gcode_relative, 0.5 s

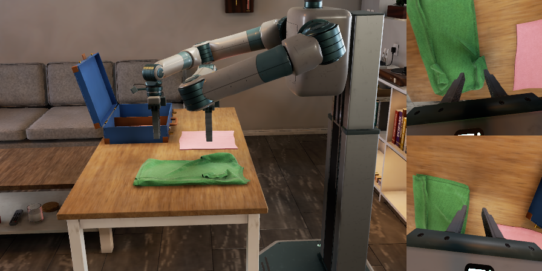R 647 -155 113, -1 10 -99, 0 -99 -10, 44. L 431 -104 113, -1 11 -99, 1 -99 -11, 56. Base. Camera 472 1636 701, -1 -95 -32, -100 2 -2

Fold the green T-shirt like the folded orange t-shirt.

T1 G91 G1 X14.4 Y22.9 Z-18.8 A-1.1 B0.0 C0.1 S44.1
T2 G91 G1 X-10.2 Y-30.7 Z-18.9 A-0.4 B-0.1 C0.0 S56.4
